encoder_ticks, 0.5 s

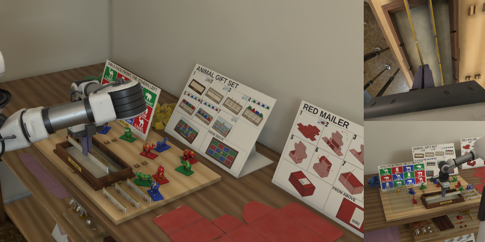R joints 36 107 -101 126 -82 74 -4, 596 155 74, 0 -3 -100, 100 0 0, 3. Torso joints 607. Base. Camera -77 -1132 913, 58 68 -44, 78 -62 5
2462,3264,903,3477,1116,2887,2006,3,607,0,0,2048

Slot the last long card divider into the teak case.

2465,3254,894,3478,1101,2873,2006,4,607,0,0,2048
